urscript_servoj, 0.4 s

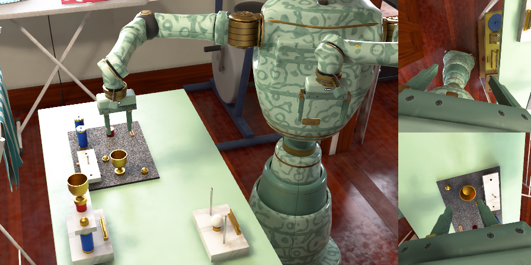R joints 103 101 -99 95 123 -107 8, 308 -613 185, 0 1 -100, 34 -94 -1, 53. L joints 111 11 -91 108 139 -106 130, 349 -16 282, 0 0 -100, 0 -100 0, 110. Torso joints 371. Base. Camera 1662 -314 1139, -82 -3 -58, -5 100 1
servoj([1.8013, 1.7624, -1.7326, 1.6501, 2.1472, -1.8697, 0.1380]) # right
rq_move(133) # right
servoj([1.9452, 0.1966, -1.5856, 1.8927, 2.4262, -1.8426, 2.2707]) # left
rq_move(0) # left
set_torso([0.371])
set_base([0.000, 0.000, 0.0000])

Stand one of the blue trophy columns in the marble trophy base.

servoj([1.8701, 1.8798, -1.8450, 1.3737, 2.0815, -1.7847, -0.2878]) # right
rq_move(129) # right
servoj([1.9482, 0.1955, -1.5974, 1.8936, 2.4196, -1.8280, 2.2624]) # left
set_torso([0.374])
set_base([0.000, 0.000, -0.0003])
